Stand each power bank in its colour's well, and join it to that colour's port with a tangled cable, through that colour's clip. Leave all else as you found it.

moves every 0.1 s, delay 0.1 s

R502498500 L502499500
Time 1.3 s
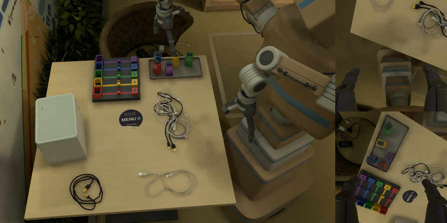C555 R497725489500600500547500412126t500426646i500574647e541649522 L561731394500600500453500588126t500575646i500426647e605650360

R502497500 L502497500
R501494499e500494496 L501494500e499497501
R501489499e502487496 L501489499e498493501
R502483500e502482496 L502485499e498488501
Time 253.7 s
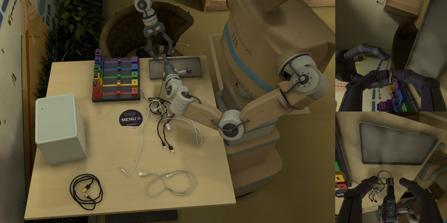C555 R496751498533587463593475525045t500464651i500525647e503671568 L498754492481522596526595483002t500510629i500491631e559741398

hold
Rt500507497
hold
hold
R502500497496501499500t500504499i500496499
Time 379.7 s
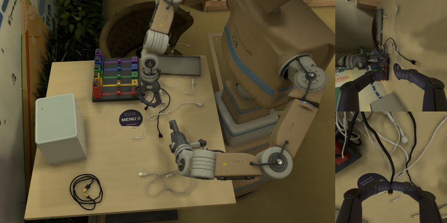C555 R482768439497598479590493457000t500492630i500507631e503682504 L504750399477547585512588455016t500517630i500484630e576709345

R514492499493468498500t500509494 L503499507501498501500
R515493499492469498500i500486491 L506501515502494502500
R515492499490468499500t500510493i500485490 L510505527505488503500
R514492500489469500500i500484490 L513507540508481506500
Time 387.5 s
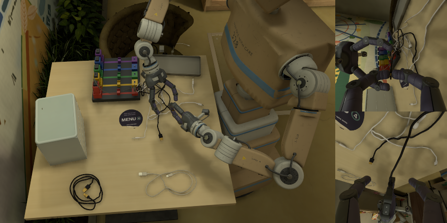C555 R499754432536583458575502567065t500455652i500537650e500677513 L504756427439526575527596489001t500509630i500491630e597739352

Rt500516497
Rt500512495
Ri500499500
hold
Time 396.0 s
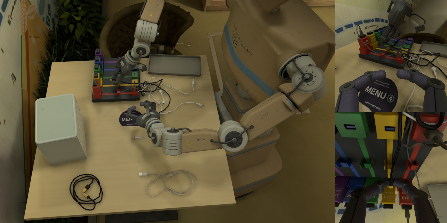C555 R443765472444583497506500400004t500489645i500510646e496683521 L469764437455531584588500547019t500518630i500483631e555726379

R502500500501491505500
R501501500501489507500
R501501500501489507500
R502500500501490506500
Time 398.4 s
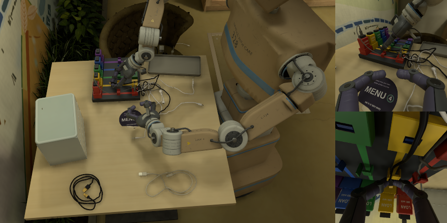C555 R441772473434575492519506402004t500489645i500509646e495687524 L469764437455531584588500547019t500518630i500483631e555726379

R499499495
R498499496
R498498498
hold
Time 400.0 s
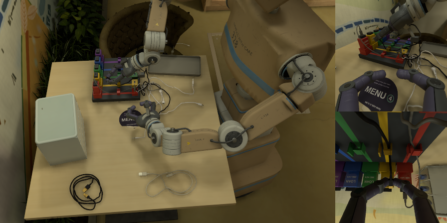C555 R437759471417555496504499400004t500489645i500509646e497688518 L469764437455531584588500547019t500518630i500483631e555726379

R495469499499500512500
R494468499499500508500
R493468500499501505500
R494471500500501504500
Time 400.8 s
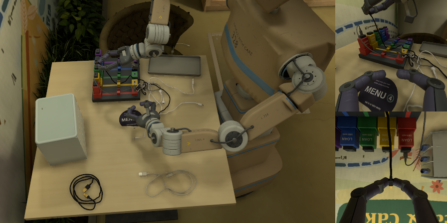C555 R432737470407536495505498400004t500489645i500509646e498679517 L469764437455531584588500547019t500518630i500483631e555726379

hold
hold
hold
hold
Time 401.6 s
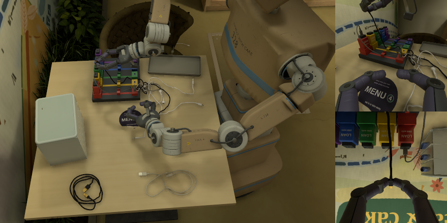C555 R431735470407536495505499400004t500489645i500509646e498678517 L469764437455531584588500547019t500518630i500483631e555726379

R497488499487505500500
R497492501479508499500
R498497503471510499500
R499501503466512499500e495514509
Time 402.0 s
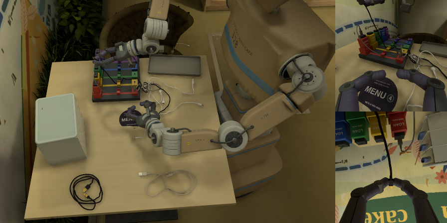C555 R429731469407535495500484401004t500489645i500509646e498677519 L469764437455531584588500547019t500518630i500483631e555726379

R499503503465512499500
R499503503464513499500
R499503504464512499500
R500503503464512499500e497517510
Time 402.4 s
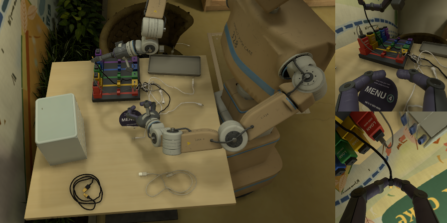C555 R428732470406533495481433428004t500489645i500509646e495685524 L469764437455531584588500547019t500518630i500483631e555726379

R500503502463512498500
R501503501464511498500
R501504501464511499500e498527518
R501504502463511499500e500529521
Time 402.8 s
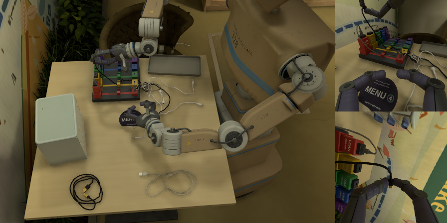C555 R427734471405531494471407478004t500489645i500509646e494693529 L469764437455531584588500547019t500518630i500483631e555726379

R501503503464511499500e501525520
R501503501463511499500
R501503501463511499500e502514512 L503498501
R501503500463510499500
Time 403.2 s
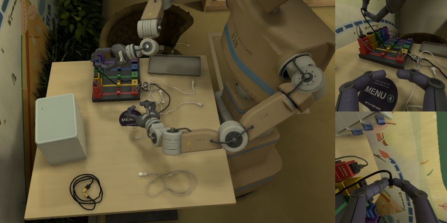C555 R427736472405529495470409529004t500489645i500509646e495705537 L469764438455531584588500547019t500518630i500483631e555727379

R500503501463510499500e503513507
R500503501462510499500
R500503502462510499500t500536474i500451457e504516500
R500502500464509500500e506519496
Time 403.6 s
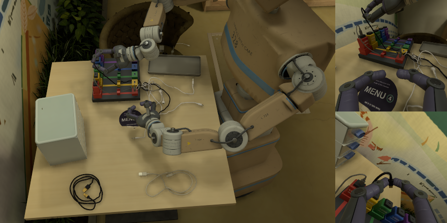C555 R426739472404528495480446582004t500489645i500509646e496711541 L469764438455531584588500547019t500518630i500483631e555727379

R499505501466509500500e507522491
R499507501470508500500e509522491
R500510501479505500500e509521491
R500512502489503500500
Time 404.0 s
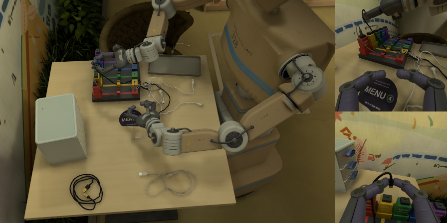C555 R425742472403525494491491599003t500489645i500510646e499719539 L469764438455531584588500547019t500518630i500483631e555727379

R501511501495502500500
R502508500
R502504500500500501500
hold
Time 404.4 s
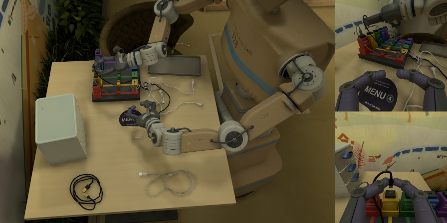C555 R425747473403525494495502600003t500489645i500510646e501724537 L469764438455531584588500547019t500518630i500483631e555727379

hold
R501501500
R501504500499501500500
R501505500e505510495
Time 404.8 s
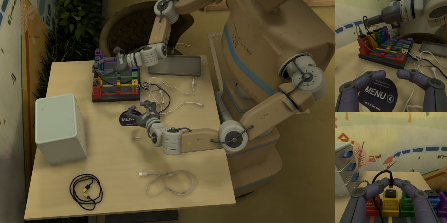C555 R425748473403524494494502600003t500489645i500510646e501724537 L469764438455531584588500547019t500518630i500483631e555726379

R502504500e506511496
R502502500499500500500
hold
hold
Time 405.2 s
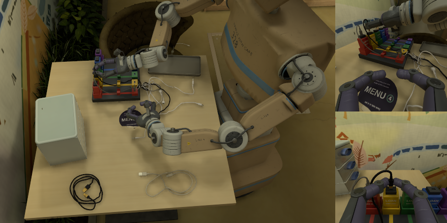C555 R425751472403524494495504600003t500489645i500510646e503727536 L469764438455531584588500547019t500518630i500483631e555727379

hold
R501499501
R501500501
R501500501
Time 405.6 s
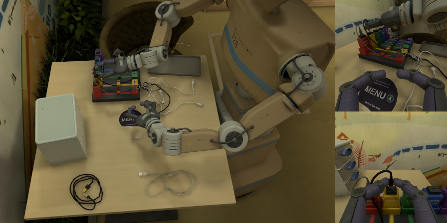C555 R425751472403524494495504600003t500489645i500510646e503727536 L469764438455531584588500547019t500518630i500483631e555727379

R502500500
R502501500
R502501500
R502501500
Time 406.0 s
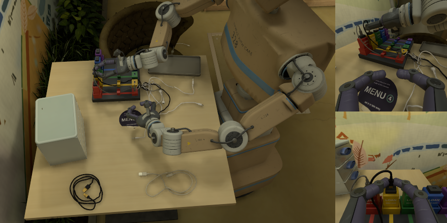C555 R425752473403524494495504600003t500489645i500510646e503728535 L469764438455531584588500547019t500518630i500483631e555727379

R501502500
R501503501
R502503501
R502504501
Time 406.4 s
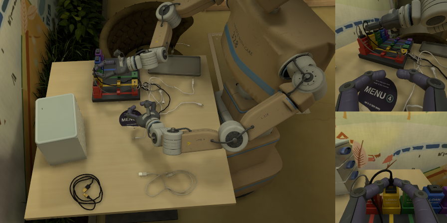C555 R425752473403524494495504600003t500489645i500510646e503728535 L469764438455531584588500547019t500518630i500483631e555727379

hold
R501499501500500500500
hold
R502499500
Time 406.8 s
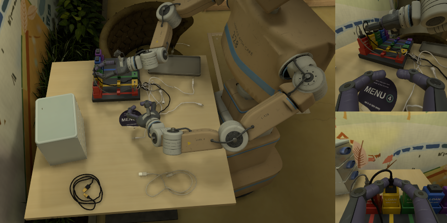C555 R425752473403524494495504600003t500489645i500510646e503728535 L469764438455531584588500547019t500518630i500483631e555726379

R502499500
hold
hold
R502499501501500499500
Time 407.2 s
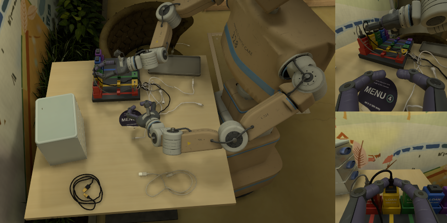C555 R425752473403524494495504600003t500489645i500510646e503728535 L469764438455531584588500547019t500518630i500483631e555727379

R502500501
R502502500
R502503500
R502505501
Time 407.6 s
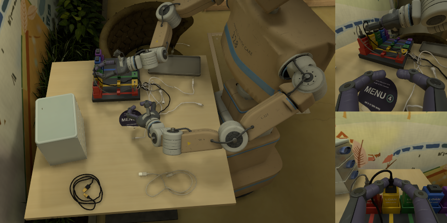C555 R425752473403524494495504600003t500490645i500510646e503728535 L469764438455531584588500547019t500518630i500483631e555727379

R502506501
R502507500
R502508500
R502509501
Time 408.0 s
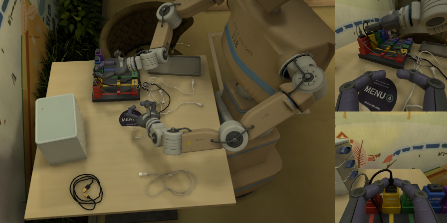C555 R425753473403524494495504600003t500490645i500510646e504729535 L469763438455531584588500547019t500518630i500483631e555726379

R502510501
R502510501
R502508501
hold
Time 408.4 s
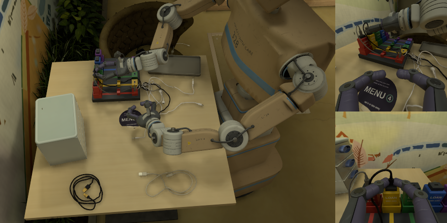C555 R425754473403524494495504600003t500490644i500510646e504729535 L469763438455531584588500547019t500518630i500483631e554726379

hold
R502506501t500523487i500465478 L503495495t500499499i500502499
R502504501t500504499i500493498 L505490489t500496498i500507497
R502501501t500498500i500501500 L510485481498501502500t500498499i500503499
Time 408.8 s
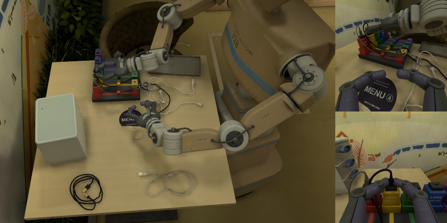C555 R425754473403524494495504600004t500489645i500510646e504730534 L470763437455531584588500547018t500518630i500483631e555726378

R502499501t500496500i500503500 L514481476496503506500t500500501i500499501
R502497501t500496500i500503500 L521482475493506512500
L526486478490508518500t500501501
R503497500t500499500i500502500 L530489479486511523500
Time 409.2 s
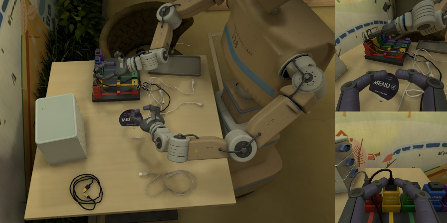C555 R425754473403525494495504600011t500485645i500513646e504729535 L475756427456532584589511543015t500516630i500485630e561727369

R505497501t500501500i500502500 L530491480485512526500
R509496501i500503500 L531493481484513527500
R512495502t500499500 L531493481484514527500
R516492502t500498501 L530493482485514526500
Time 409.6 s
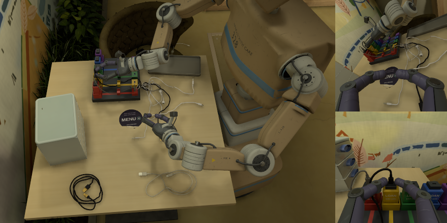C555 R427753473403525494495504600013t500485645i500515646e504729535 L487753417457533584583552521016t500517630i500484631e573728357

R519488502500501501500i500501500e493486496 L530493482485514526500
R521482502t500498501i500501500e489476493 L531493481485514527500
R523476502500500500500e486465491 L530493481486514527500
R522473502e485456491 L528493482486513526500
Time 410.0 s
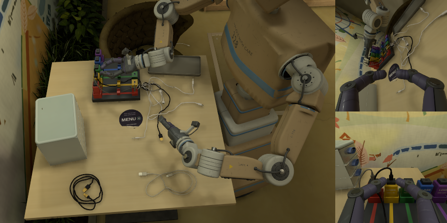C555 R434749473403524495495504600017t500483646i500517646e500721534 L500751408460536585555583491016t500517630i500484631e584724347

R518472502e488456493 L527493484487512524500
R513476503e493468497 L521495488490510518500
R510483502e497482498 L514496493494507512500
R505492502e499495499 L506498498497504505500
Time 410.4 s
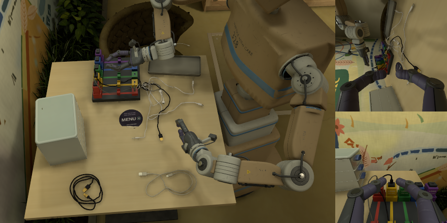C555 R441738473403524494495504600018t500482646i500517646e495703532 L511748400462537585520593469016t500517630i500484631e594719341

Re500502500
L500498502500500500500
hold
R502498501 L501498501
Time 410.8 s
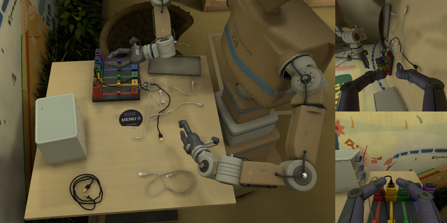C555 R442736473403524494495504600018t500482646i500517646e494701531 L512748399463537585515593466016t500517630i500484631e595718340

hold
hold
R502499502 L500499502
L499499502
R502499502
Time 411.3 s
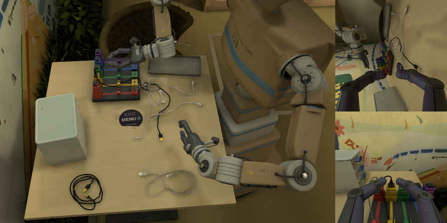C555 R442736473403524494495504600018t500482646i500517646e494700531 L512748399463537585515593466016t500517630i500484631e595718340

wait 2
Rt500497501i500503501
Rt500483504i500516504
Rt500463505i500536505
Rt500455500i500548500
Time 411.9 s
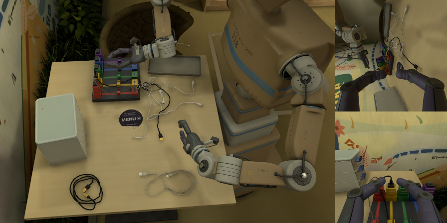C555 R442736473403524494495504600028t500477648i500522648e494700531 L512748399463537585515593466016t500517630i500484631e595718340

Rt500462496i500541496
Rt500477495
Rt500490497
hold
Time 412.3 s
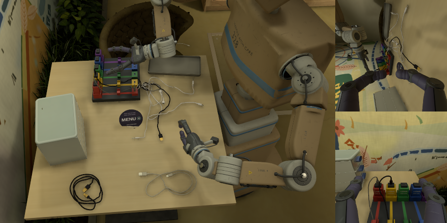C555 R442736473403524494495504600125t500429647i500570648e494700531 L512748399463537585515593466016t500517630i500484631e595718340

hold
Rt500510500i500484500
Rt500522505i500470503
Rt500534506i500453501
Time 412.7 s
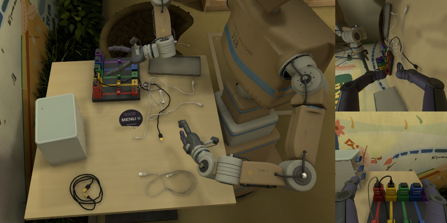C555 R442736473403524494495504600125t500428647i500570648e494700531 L512748399463537585515593466016t500517630i500484631e595718340

Rt500533503i500461498
Rt500524500
Rt500515497
Rt500513495
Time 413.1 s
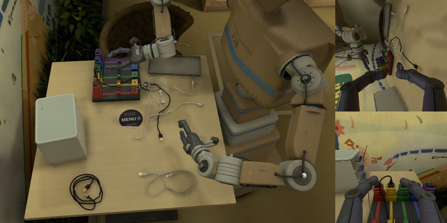C555 R442736473403524494495504600040t500467651i500523648e494700531 L512748399463537585515593466016t500517630i500484631e595718340

hold
hold
R503498500504498501500t500490494i500513487
R504497497509495503500t500490489i500512484
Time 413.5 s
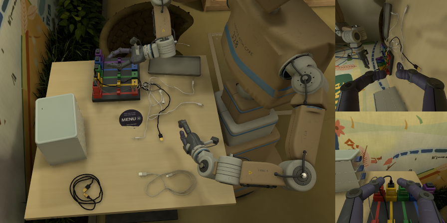C555 R442736473403524494495504600024t500479647i500520647e494700531 L512748399463537585515593466016t500517630i500484631e595718340

R505495493515491505500t500490485i500510487
R506494491521487507500t500498489i500499494
R507494489524485508500t500502494i500492498
R509495488526484509500i500487499
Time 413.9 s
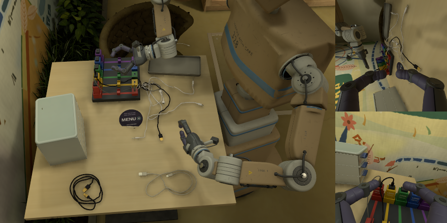C555 R443735471403521489486486598044t500469634i500530632e494698532 L512748399463537585515593466016t500517630i500484631e595718340

R511496488526483510500t500502499i500488500
R512497487527483510500t500505499i500495500
R514499487526483510500t500514500i500495500
R515500487525483511500t500508497i500491495
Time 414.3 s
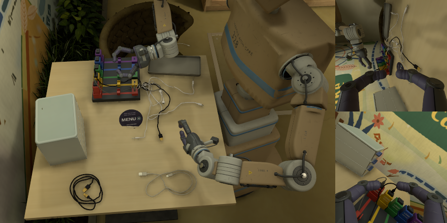C555 R447733463406516471467442574027t500473630i500517631e494694534 L512748399463537585515593466016t500517630i500484631e595718340

R516501488525483511500t500502500i500498500
R518501488525482511500t500501500
R519502488524482512500t500502501
R519503489524482512500t500505500e500495510
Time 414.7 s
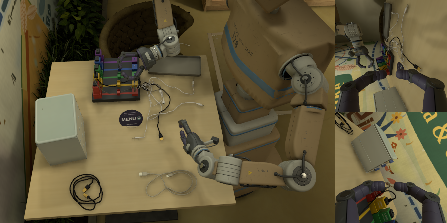C555 R453734457412516455464416541015t500481629i500512629e494689535 L512748399463537585515593466016t500517630i500484631e595718340

R521504489523482513500t500507496i500489494e499506515
R521504490522481514500t500514491i500478485e499508518 Le498499500
R522504490522480514500t500500501i500502501e499507519
R523503491521481514500e500505517
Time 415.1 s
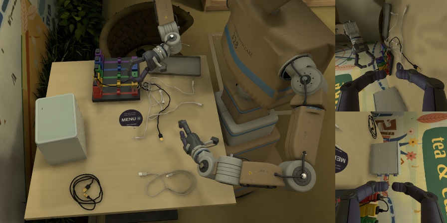C555 R461736450423520439476403499005t500487628i500509628e494688540 L512749399463537585515593466016t500517630i500484631e595719340

R524505492521480515500e500506517
R524505492520479516500e501506516
R525506493520478516500e501506515
R525506493519478516500e501499509
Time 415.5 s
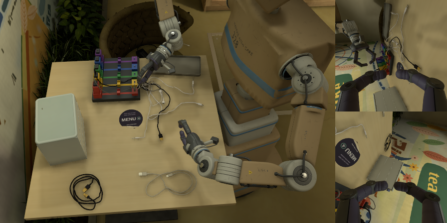C555 R472739445440528425507408460011t500486630i500513630e494691546 L512748399463537585515593466016t500517630i500484631e595718340

R524507494518478516500
R525507494517478517500
R524508495517478517500e500489495
R524509495517477517500
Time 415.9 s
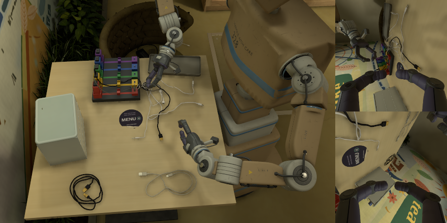C555 R483742441458538418543428445011t500486630i500514631e494688548 L512748399463537585515593466016t500517630i500484631e595718340

R524510496516476516500
R524510496515476516500
R523509496514476516500
R523510497514475516500
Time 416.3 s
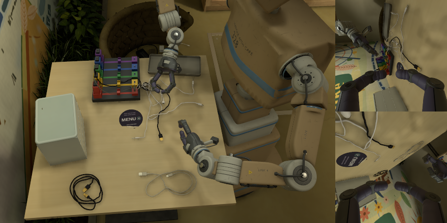C555 R494747438477551417577457452011t500486630i500514631e494682544 L512748399463537585515593466016t500517630i500484631e595718340

R523510498513475516500e502490483
R523510499513475516500e502492483
R522510500513475515500e504488479
R522510501512474514500e506484476
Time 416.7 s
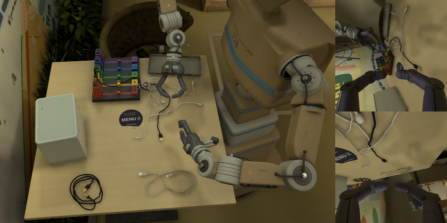C555 R504753437493564424597486480011t500486630i500514631e495677536 L512748399463537585515593466016t500517630i500484631e595718340

R521511503512473514500
R521511505512473514500
R521511506512473512500
R520511508512472511500
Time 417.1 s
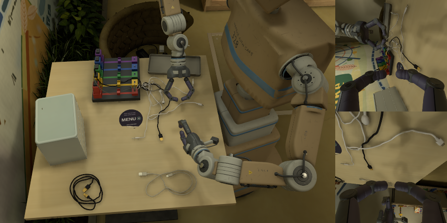C555 R514759438507578437598508520011t500486630i500514631e498671525 L512748399463537585515593466016t500517630i500484631e595718340

R519512511513471511500e514487471
R519512513513472510500e517487469
R520512515513471509500e518489469
R519511517513472507500e515497473
